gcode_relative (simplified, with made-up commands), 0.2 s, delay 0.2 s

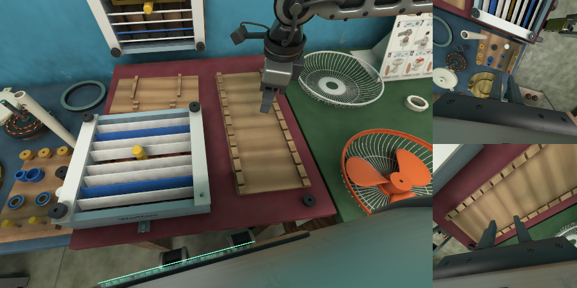R 402 -206 112, 0 0 -100, 89 -46 0, 37. L 342 348 277, 0 0 -100, -100 0 0, 13. Base. Head -13 57. Camera 108 -16 439, 52 -12 -84, -23 -97 0

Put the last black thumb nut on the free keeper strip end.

M100 (base) 0.0 0.0 -6.5
